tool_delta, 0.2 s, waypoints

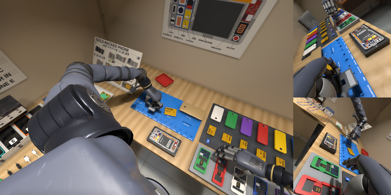R 361 627 128, -19 97 18, -70 -26 67, 96, tips 15 -12 123, 21 106 124, 4 106 125, -13 107 122, -28 104 102. L 40 662 463, -3 100 -9, -86 1 51, 26, tips 17 -19 106, 16 -76 107, 6 -44 67, -10 -41 59, -22 -41 54. Base. Head 51 51. Camera 716, 0 78 63, 100 0 0

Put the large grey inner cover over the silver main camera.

R500500500t500500500 L543470504500501500496t499499499i500503499m500500500r500500500l501500500 B500500500 E499500
